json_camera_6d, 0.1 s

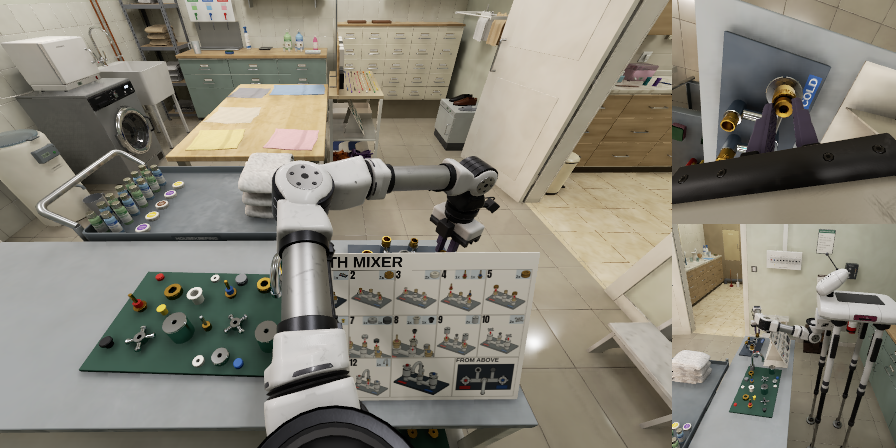R 283 70 679, 0 75 66, 48 58 -66, 20. Base. Camera 1461, 0 -75 -66
{"arm": {"position": [0.283, 0.070, 0.679], "rotation": [0.877, -0.319, 0.360, 0.481, 0.579, -0.659], "gripper": 0.020}, "base": [0.000, 0.000, 0.000]}

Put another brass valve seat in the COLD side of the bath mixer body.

{"arm": {"position": [0.283, 0.073, 0.683], "rotation": [0.877, -0.319, 0.359, 0.481, 0.579, -0.659], "gripper": 0.014}, "base": [0.000, 0.000, 0.000]}
